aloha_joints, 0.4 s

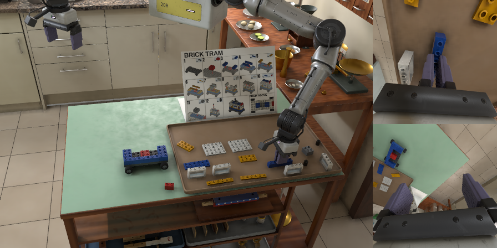R joints 99 28 -88 82 97 -97 54, 593 -140 437, 0 0 -100, 0 -100 0, 94. L joints 26 81 -70 91 79 -47 -35, 325 578 39, 0 0 -100, -74 -67 0, 8. Torso joints 470. Base. Camera 1385 711 958, -71 -36 -61, -47 88 4
[0.460, 1.420, -1.218, 1.591, 1.370, -0.827, -0.611, 0.09, 1.731, 0.492, -1.536, 1.431, 1.696, -1.700, 0.950, 1.00, 0.470, 0.000, 0.000, 0.000]

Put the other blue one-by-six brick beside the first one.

[0.509, 1.417, -1.181, 1.723, 1.292, -0.942, -0.466, 0.01, 1.732, 0.492, -1.536, 1.431, 1.696, -1.700, 0.949, 1.00, 0.470, 0.000, 0.000, 0.000]
